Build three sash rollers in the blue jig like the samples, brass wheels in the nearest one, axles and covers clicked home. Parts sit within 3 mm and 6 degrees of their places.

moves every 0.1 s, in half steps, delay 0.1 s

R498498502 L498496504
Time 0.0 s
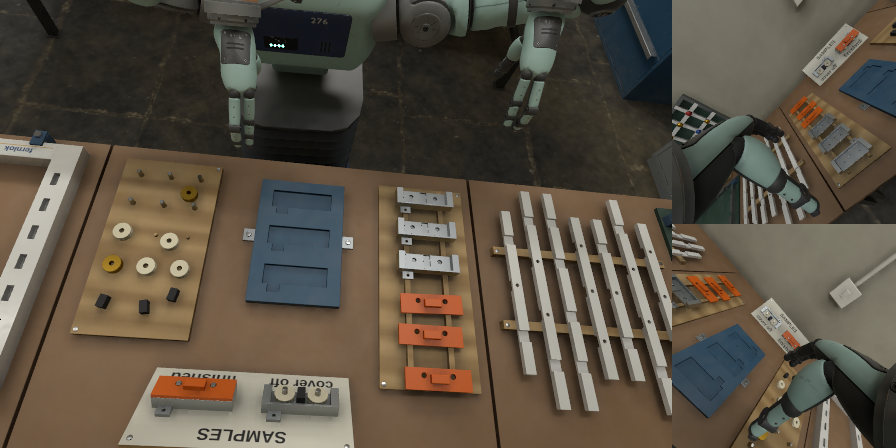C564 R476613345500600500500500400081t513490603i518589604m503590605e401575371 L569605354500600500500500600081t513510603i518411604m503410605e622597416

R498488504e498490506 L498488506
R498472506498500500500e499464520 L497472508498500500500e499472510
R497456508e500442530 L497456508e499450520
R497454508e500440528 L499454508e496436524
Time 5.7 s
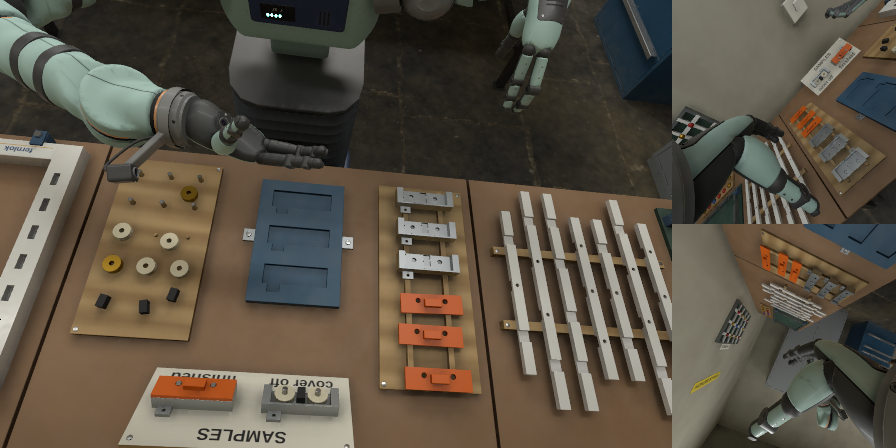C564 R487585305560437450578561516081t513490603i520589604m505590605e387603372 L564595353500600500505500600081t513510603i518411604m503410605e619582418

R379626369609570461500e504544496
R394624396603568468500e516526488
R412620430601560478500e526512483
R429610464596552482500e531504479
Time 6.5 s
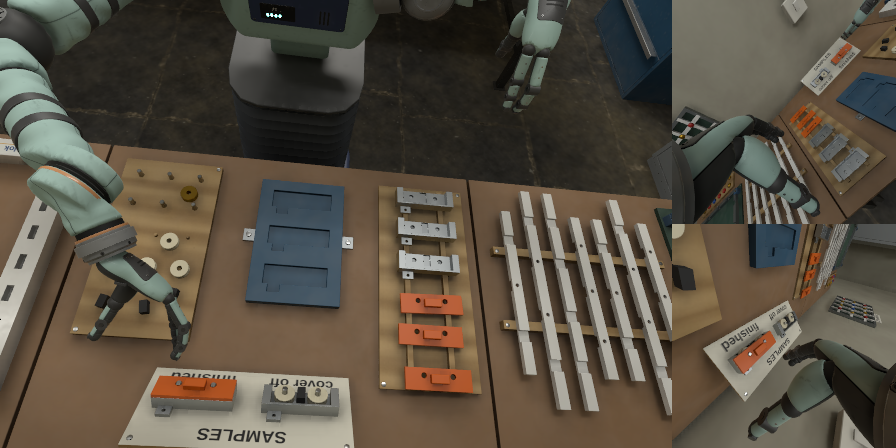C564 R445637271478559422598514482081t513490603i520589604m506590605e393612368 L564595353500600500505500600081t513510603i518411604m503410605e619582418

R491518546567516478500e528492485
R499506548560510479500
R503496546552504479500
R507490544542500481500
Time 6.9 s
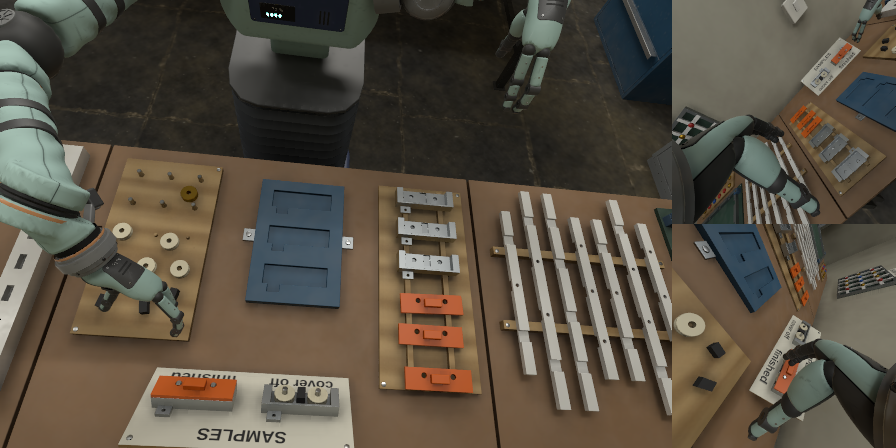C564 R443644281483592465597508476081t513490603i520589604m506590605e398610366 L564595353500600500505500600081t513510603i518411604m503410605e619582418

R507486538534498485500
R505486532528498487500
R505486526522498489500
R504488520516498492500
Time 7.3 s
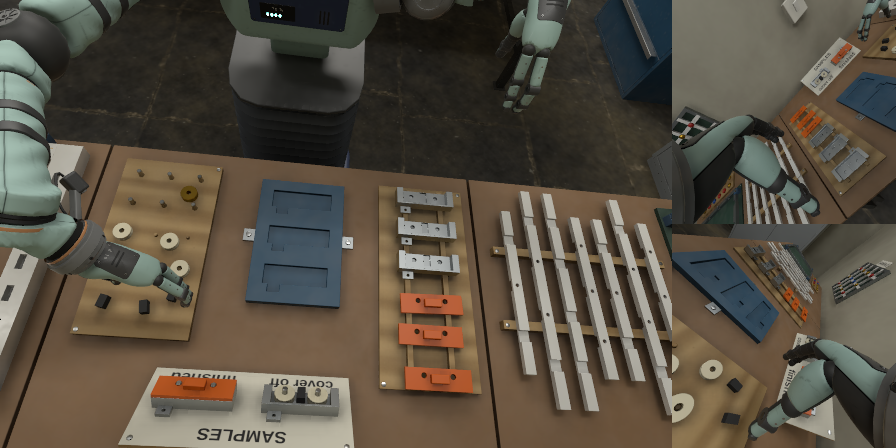C564 R445642290496600492597503478081t513490603i520589604m506590605e401608364 L564595353500600500505500600081t513510603i518411604m503410605e619582418

R502492512510498494500
R500494506
hold
hold
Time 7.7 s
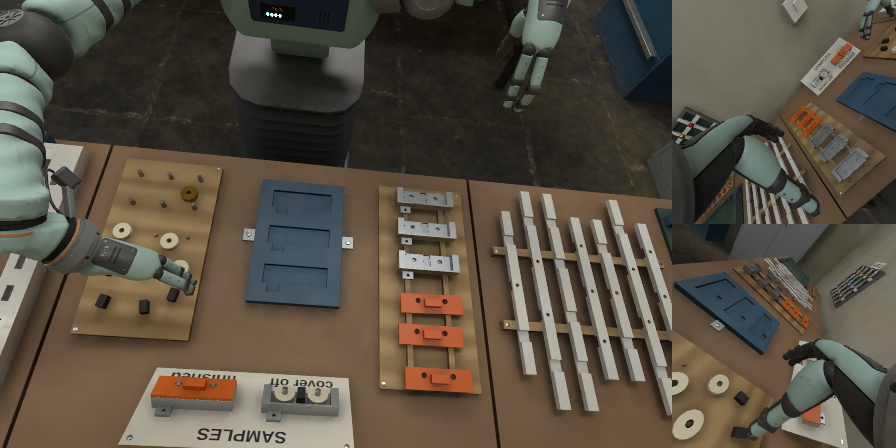C564 R446641292500600500598500479081t513490603i520589604m506590605e402608363 L564595353500600500505500600081t513510603i518411604m503410605e619582418

hold
hold
R500496504
R498494506
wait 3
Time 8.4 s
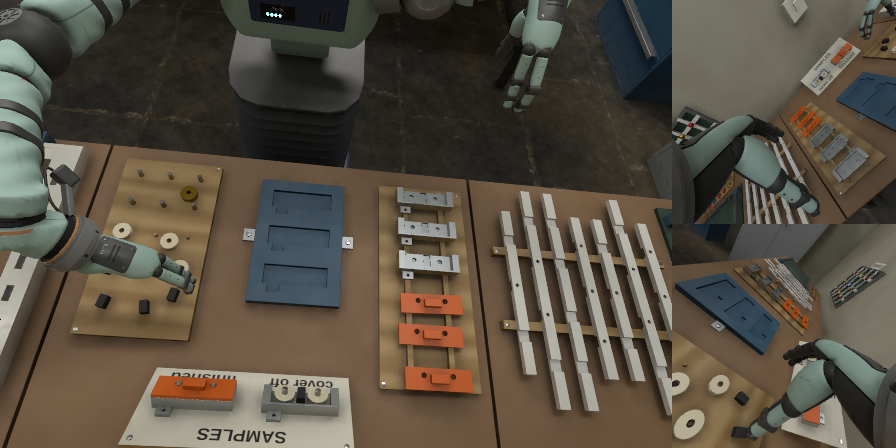C564 R446641293500600500598500479081t513490603i520589604m506590605e402608364 L564595353500600500505500600081t513510603i518411604m503410605e619582418

hold
Li501500500
Lm501500500
Li502500500m502500500
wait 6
L500502500
L502508494500496500500
L504516490500494502500
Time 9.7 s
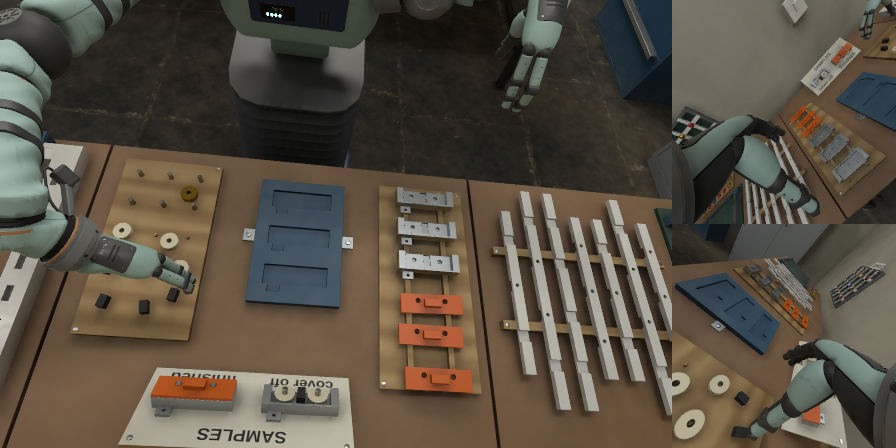C564 R446641293500600500598500479081t513490603i520589604m506590605e402608364 L564595353500600500505500600081t513510603i520411604m505410605e619582418

L506526484500494502500
L508534480500492502500
L507540478498492502500e504514490
L505546476498492500500e504516484
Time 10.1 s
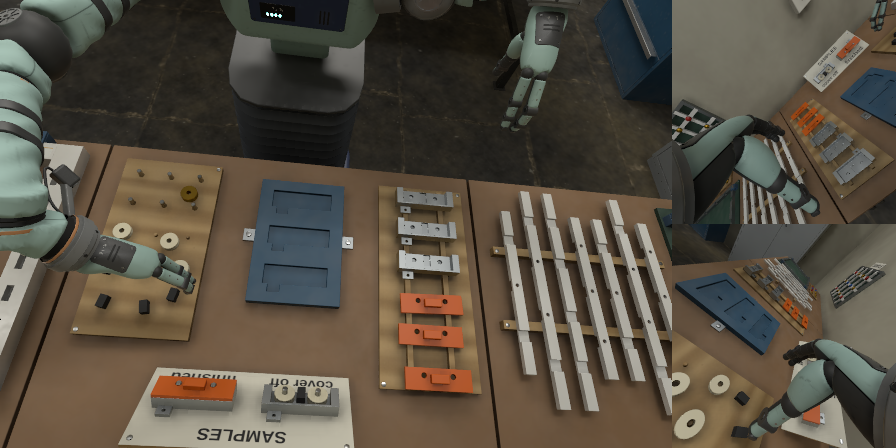C564 R446641293500600500598500479081t513490603i520589604m506590605e402608364 L566602349499600500500500600081t513510603i520411604m505410605e620584418

L501550474500494500500e502510484
L497556476500496502500e500510484
L493558478e502516480
L488560482e501516474
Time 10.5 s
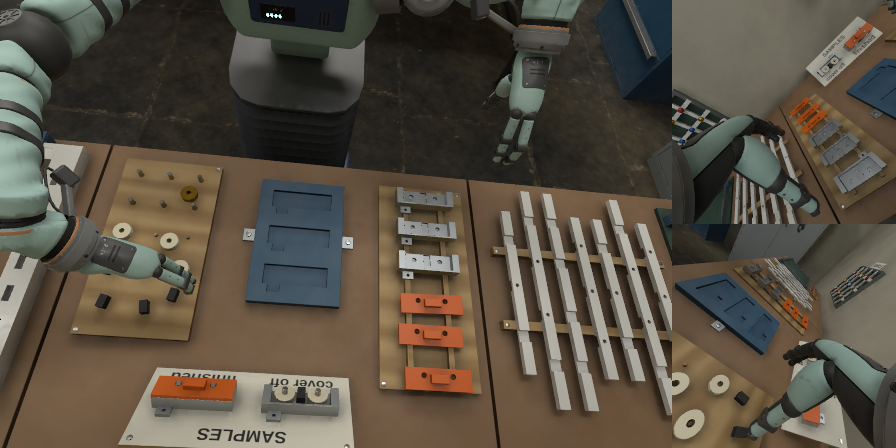C564 R446641293500600500598500479081t513490603i520589604m506590605e402608364 L566613342498600500495500600081t513510603i520411604m505410605e620587415

L482560486e499514472
L478558489500502498500e499512470
L476554493500506498500e497508472
L476548497500508498500e495504474
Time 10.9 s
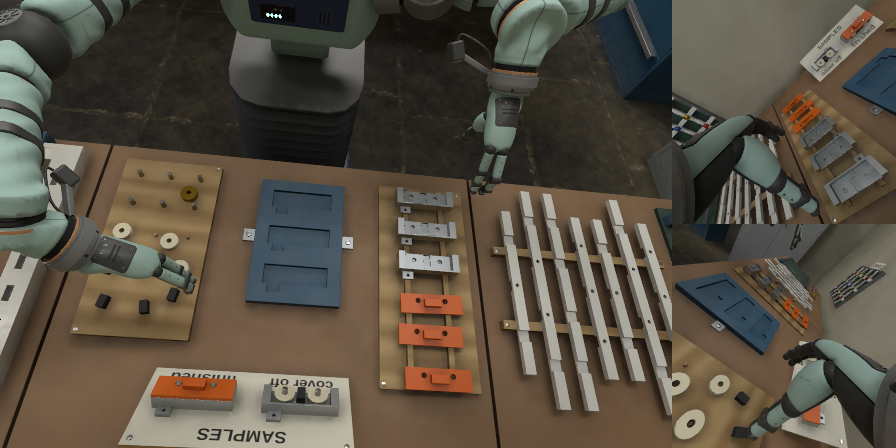C564 R446641293500600500598500479081t513490603i520589604m506590605e402608364 L562627338498600500496500600081t513510603i520411604m505410605e620589410

L478542503500506498500e497504478
L480536506500506498500e495504478
R500496504 L482530506500506500500e494500482
L486522506500506500500e494498486
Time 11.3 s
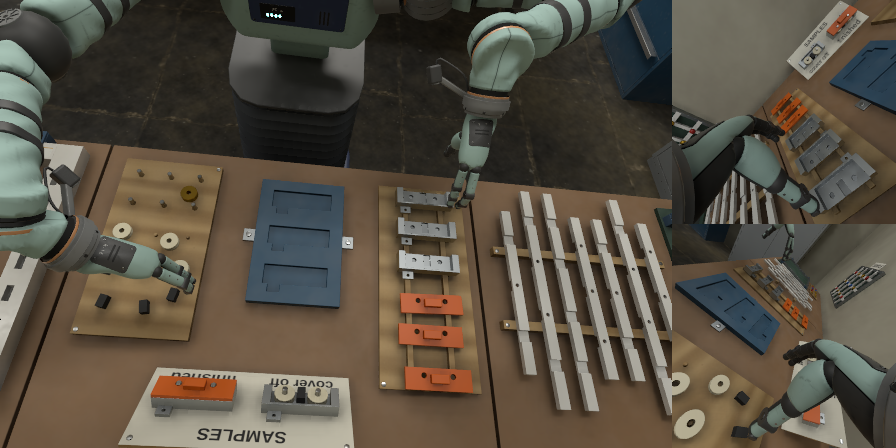C564 R446641293500600500598500479081t513490603i520589604m506590605e402608364 L558636338499600500500500600081t513510603i520411604m505410605e619589406

L492514506e496500490
L496506506500502498500e498502492
Le498500494
L498498502
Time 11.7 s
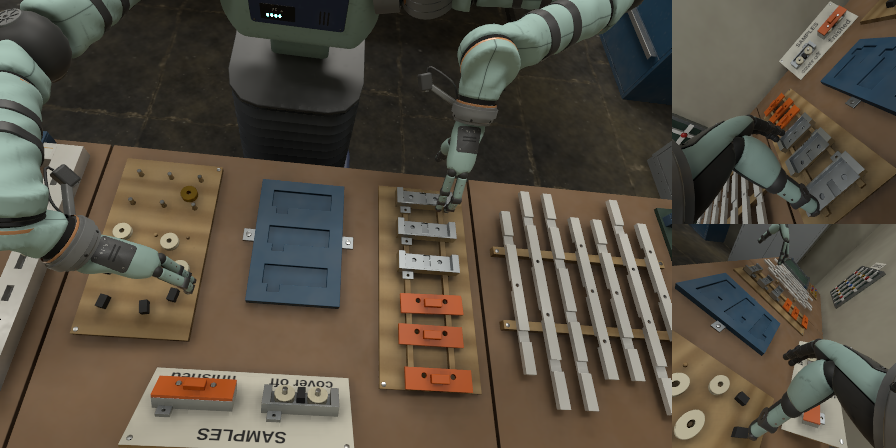C564 R446641293500600500598500479081t513490603i520589604m506590605e402608364 L556641339500600500504500600081t513510603i520411604m505410605e619589404

hold
hold
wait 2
L498494504
hold
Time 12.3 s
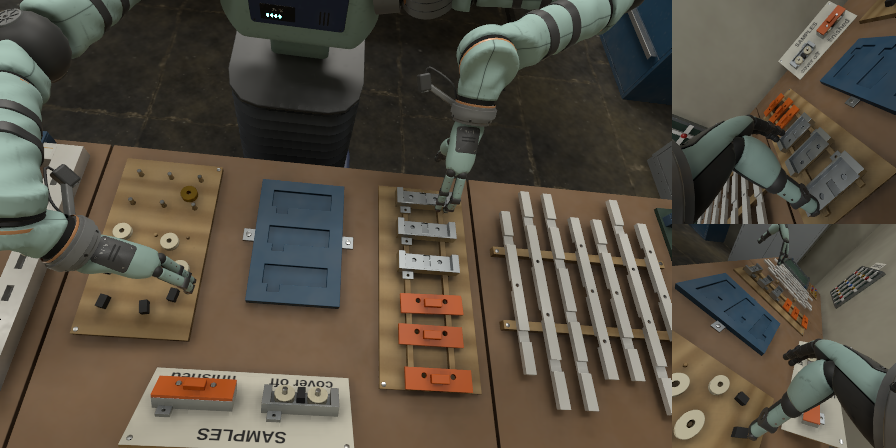C564 R446641293500600500598500479081t513490603i520589604m506590605e402608364 L556641339500600500504500600081t513510603i520411604m505410605e619588404

L498494504
hold
hold
R498516504t500501500i500496501m500498500 L500514502t500499500i500504501m500502500
